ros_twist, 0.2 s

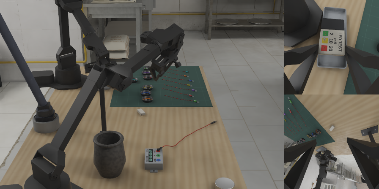R 443 -53 221, -18 44 -88, -63 -74 -24, 66. L 219 375 54, -9 63 -77, 99 15 1, 49. Camera 226 -1339 720, 10 91 -41, 99 -12 -1

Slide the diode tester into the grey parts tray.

right_twist: {linear: {x: 0.000, y: 0.000, z: 0.000}, angular: {x: 0.00, y: 0.00, z: 0.00}}
right_gripper: {position: 0.066}
left_twist: {linear: {x: -0.013, y: 0.010, z: -0.006}, angular: {x: 0.00, y: 0.03, z: 0.11}}
left_gripper: {position: 0.039}
